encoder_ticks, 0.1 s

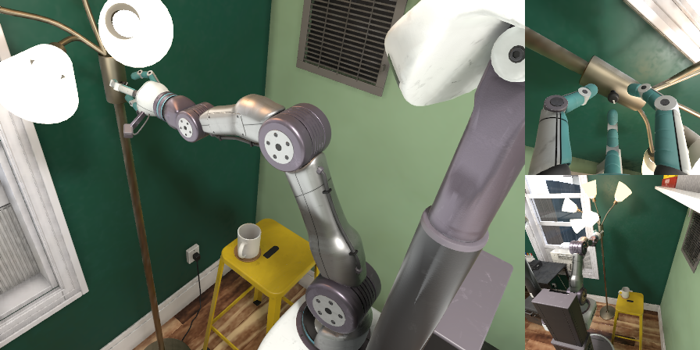R joints -2 22 91 -24 -2, 652 19 1299, 100 3 0, 0 4 100, 43, tips 0 -29 123, 25 14 123, -24 14 123. Torso joints 645. Camera -77 435 1653, 50 -63 -59, -75 -65 6
2028,2302,3085,1780,2025,43,0,-29,123,25,14,123,-24,14,123,645

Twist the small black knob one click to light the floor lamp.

2028,2262,3153,1751,2025,43,0,-29,123,24,14,123,-24,14,123,645
